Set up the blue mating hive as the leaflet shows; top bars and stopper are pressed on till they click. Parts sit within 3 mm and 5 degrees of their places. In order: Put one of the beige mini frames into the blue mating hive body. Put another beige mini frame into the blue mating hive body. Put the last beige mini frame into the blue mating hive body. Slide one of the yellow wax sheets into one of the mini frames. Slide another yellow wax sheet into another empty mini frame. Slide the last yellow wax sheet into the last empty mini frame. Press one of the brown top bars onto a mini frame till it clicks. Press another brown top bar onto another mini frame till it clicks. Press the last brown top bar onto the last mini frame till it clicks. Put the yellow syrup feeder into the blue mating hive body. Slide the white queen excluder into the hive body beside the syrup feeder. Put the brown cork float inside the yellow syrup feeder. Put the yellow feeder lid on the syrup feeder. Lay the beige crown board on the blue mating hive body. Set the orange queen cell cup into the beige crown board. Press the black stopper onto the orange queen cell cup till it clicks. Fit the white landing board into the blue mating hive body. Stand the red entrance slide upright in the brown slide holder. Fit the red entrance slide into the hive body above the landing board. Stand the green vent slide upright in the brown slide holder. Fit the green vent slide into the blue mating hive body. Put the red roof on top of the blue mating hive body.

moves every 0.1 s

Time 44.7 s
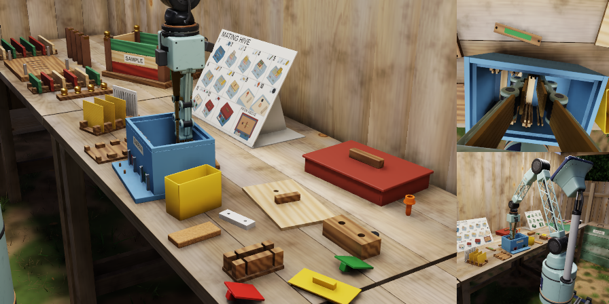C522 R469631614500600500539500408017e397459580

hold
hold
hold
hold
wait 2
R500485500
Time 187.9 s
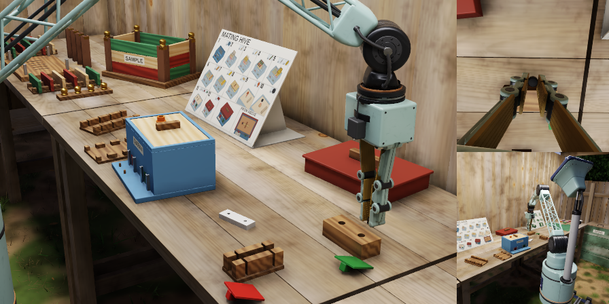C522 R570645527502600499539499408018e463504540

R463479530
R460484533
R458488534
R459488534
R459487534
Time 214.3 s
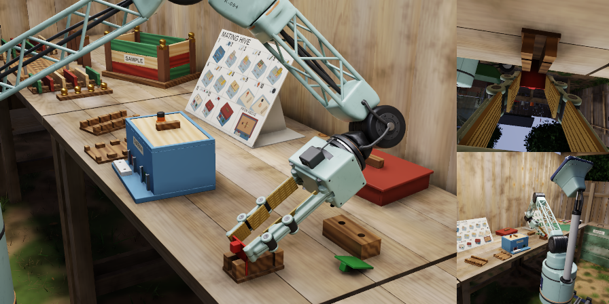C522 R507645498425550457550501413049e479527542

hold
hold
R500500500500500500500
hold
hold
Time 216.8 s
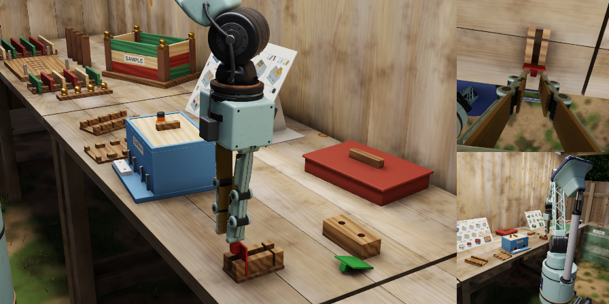C522 R498634493497600498550500413026e419470524

R498501499504500494500
R499500500
R499499500501500499500
hold
R500500500
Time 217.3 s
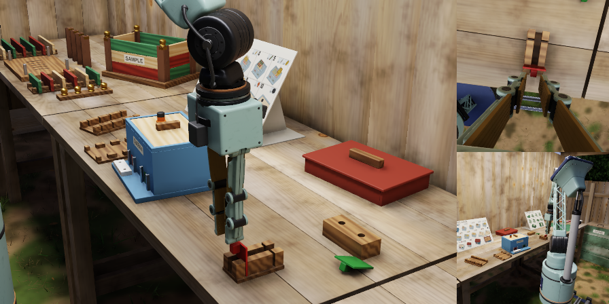C522 R498634493503600502550500413026e416468522

R501502500
R501509500
R501516501499501501500
R500519501
R500517501
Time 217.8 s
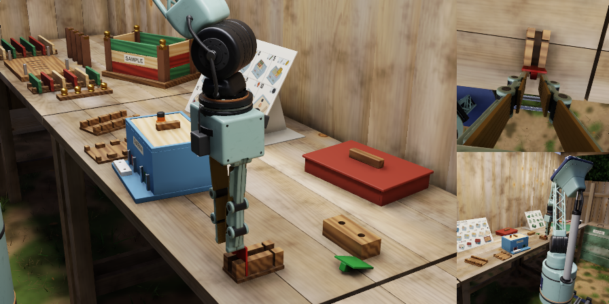C522 R498640493502600501549500413026e420470522

R500511500
R500505500500500500500
hold
hold
R500500500500500500482
hold
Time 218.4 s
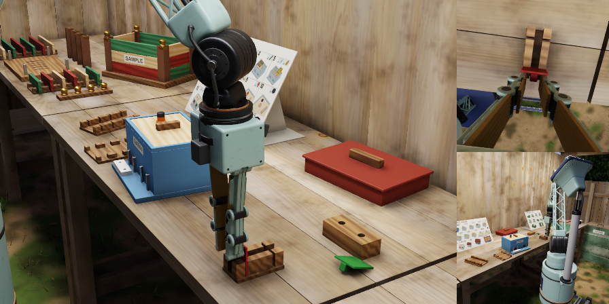C522 R498643493502600501549500413026e421472521

hold
hold
hold
hold
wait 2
R500485500
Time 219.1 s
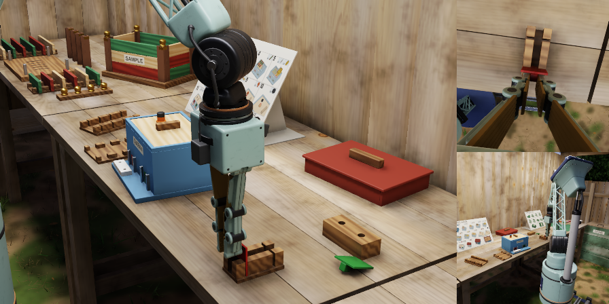C522 R498643493502600501549500413013e421472521

R500469501
R495456508
R491458517
R483467530500501501500
R477479540
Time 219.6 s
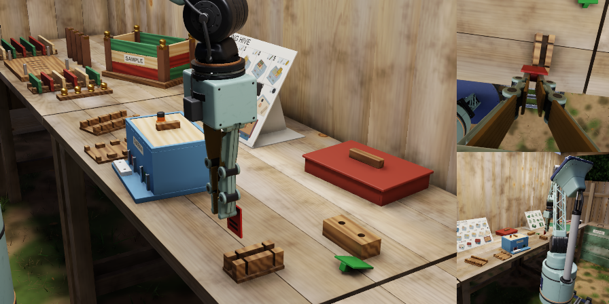C522 R494624500503600500549499413013e408463529

R474487546500501501500
R473489547501501501500
R473489547
R473489547502501502500
R473489547
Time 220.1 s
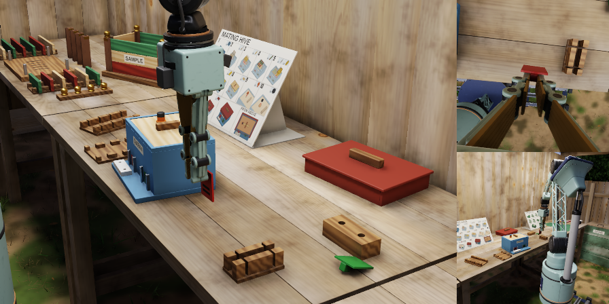C522 R482618521503600499547498412013e392455542

R473490547502501502500
R472490547503502502500
R472489547
R473489546
R473489546502501502500
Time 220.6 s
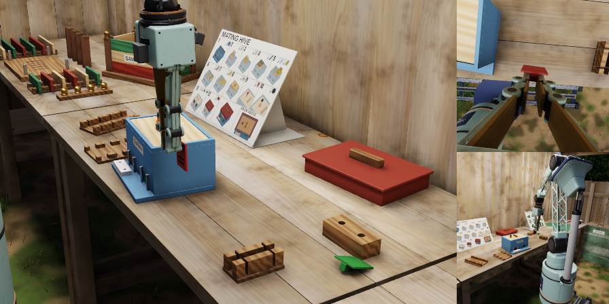C522 R468613545502600499545498411013e376450552

R473489547
R473489547502501502500
R473489547503501501500
R473490547503501501500
R472490547503501502500
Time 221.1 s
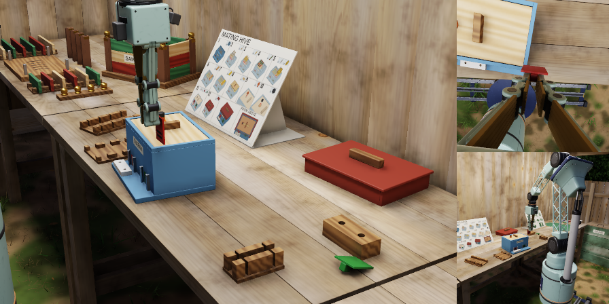C522 R453606572503600498543497410013e361447557

R473490547503501502500
R473489547503501502500
R473489547503501502500
R473489547503501502500
R474492545503501503500
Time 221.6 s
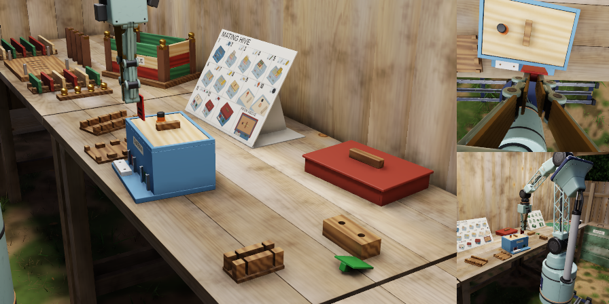C522 R440601594503600498541497409013e350446558

R478502538503501503500
R484511529
R491511516
hold
hold
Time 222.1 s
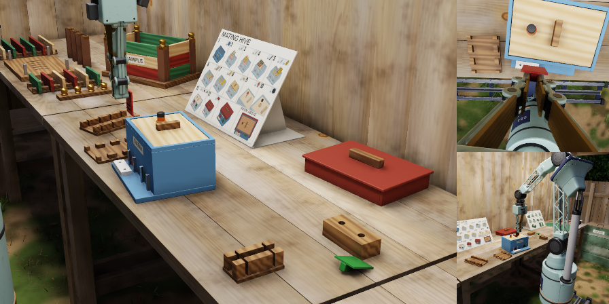C522 R432602609501600499540499409013e351446561

hold
R497511507500501500500
R493522512
R494535512
R496540506
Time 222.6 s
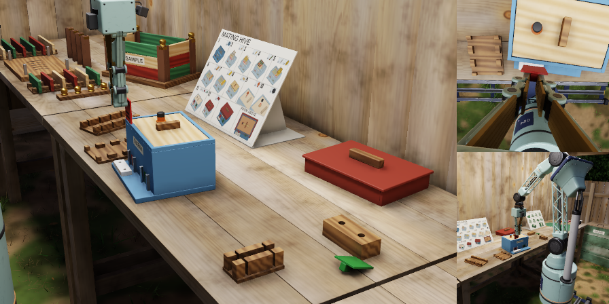C522 R430611612500600499540499408013e357447565

R499542502
R500537500
R500528500
R500519500
R500509500
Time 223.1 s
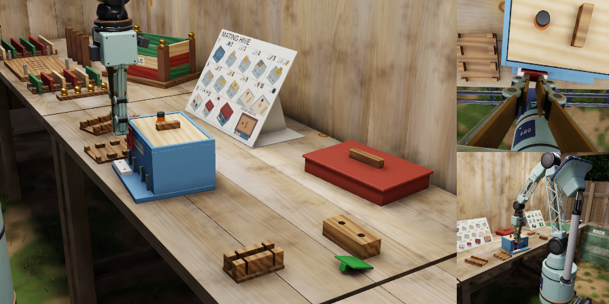C522 R430628613500600500540500408013e370450573

hold
hold
hold
hold
R501501500
R502503501
